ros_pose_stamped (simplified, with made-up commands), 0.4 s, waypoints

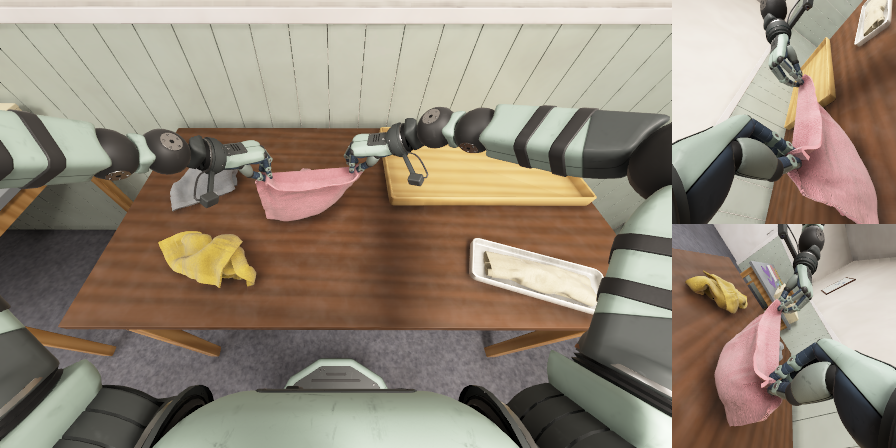R 571 -43 215, 24 26 -93, 14 94 30, 0, tips 11 32 105, 18 43 106, 2 44 106, -11 38 102. L 539 159 224, 28 -18 -94, -53 79 -31, 0, tips 14 -32 105, 18 -43 106, 2 -40 105, -11 -38 102. Base. Head 0 55. Camera 127 0 623, 57 0 -82, 0 -100 0
right_pose: {position: {x: 0.5705, y: -0.0431, z: 0.2151}, orientation: {x: 0.088, y: 0.980, z: 0.144, w: 0.110}}
right_gripper: {position: 0.0000}
right_thumb: {thumb_x: 0.0111, thumb_y: 0.0315, thumb_z: 0.1049}
right_index: {index_x: 0.0178, index_y: 0.0433, index_z: 0.1059}
right_middle: {middle_x: 0.0019, middle_y: 0.0435, middle_z: 0.1064}
right_ring: {ring_x: -0.0109, ring_y: 0.0381, ring_z: 0.1022}
left_pose: {position: {x: 0.5389, y: 0.1594, z: 0.2238}, orientation: {x: -0.298, y: 0.940, z: -0.130, w: 0.105}}
left_gripper: {position: 0.0000}
left_thumb: {thumb_x: 0.0140, thumb_y: -0.0324, thumb_z: 0.1046}
left_index: {index_x: 0.0179, index_y: -0.0432, index_z: 0.1058}
left_middle: {middle_x: 0.0018, middle_y: -0.0405, middle_z: 0.1048}
left_ring: {ring_x: -0.0107, ring_y: -0.0381, ring_z: 0.1019}
base: {forward: 0.0000, left: 0.0000, turn_left: 0.000}
head: {pan: 0.001, tilt: 0.961}

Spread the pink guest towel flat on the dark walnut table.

right_pose: {position: {x: 0.5905, y: -0.0631, z: 0.2651}, orientation: {x: 0.165, y: 0.955, z: 0.191, w: 0.158}}
right_thumb: {thumb_x: 0.0174, thumb_y: 0.0680, thumb_z: 0.0842}
right_index: {index_x: 0.0153, index_y: 0.0205, index_z: 0.0936}
right_middle: {middle_x: 0.0043, middle_y: 0.0310, middle_z: 0.0992}
left_pose: {position: {x: 0.5889, y: 0.1395, z: 0.2638}, orientation: {x: -0.214, y: 0.946, z: -0.186, w: 0.155}}
left_thumb: {thumb_x: 0.0179, thumb_y: -0.0664, thumb_z: 0.0849}
left_index: {index_x: 0.0153, index_y: -0.0200, index_z: 0.0935}
left_middle: {middle_x: 0.0046, middle_y: -0.0312, middle_z: 0.0991}
left_ring: {ring_x: -0.0105, ring_y: -0.0385, ring_z: 0.1025}
base: {forward: 0.0001, left: -0.0008, turn_left: 0.000}
